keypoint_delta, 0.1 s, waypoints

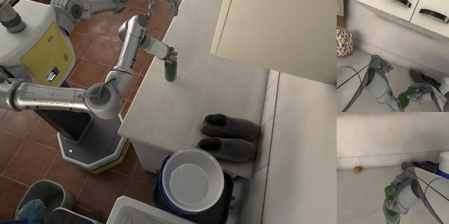R 16 765 721, 39 81 45, 76 0 -65, 26, tips 15 29 134, 25 71 135, 7 71 136, -11 65 131. L -22 653 862, 12 59 -80, -99 0 -15, 104, tips 9 10 133, 25 -112 135, 7 -113 135, -11 -113 131. Camera 1856, 1 88 47, 100 -1 0

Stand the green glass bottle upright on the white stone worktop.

R500502500511500491488500510t501525492i498485495m500491497r500500500 L500500500499499499499499497
